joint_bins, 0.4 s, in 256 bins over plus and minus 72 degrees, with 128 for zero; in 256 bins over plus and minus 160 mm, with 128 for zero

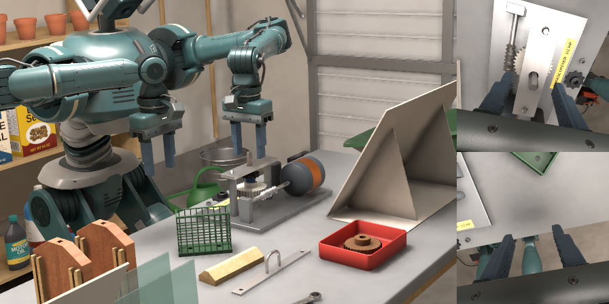R joints 109 57 -100 117 -78 90 -120, 398 -229 162, 1 1 -100, -1 -100 -1, 52. L joints 102 11 -97 83 102 -87 -20, 469 -8 148, 0 1 -100, -100 1 0, 55. Torso joints 313. Base. Camera 1487 -1333 625, -61 75 -27, 78 62 -6

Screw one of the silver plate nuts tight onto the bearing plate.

128 128 128 128 128 128 128 121 134 127 128 126 133 126 150 127 128 128 128 128
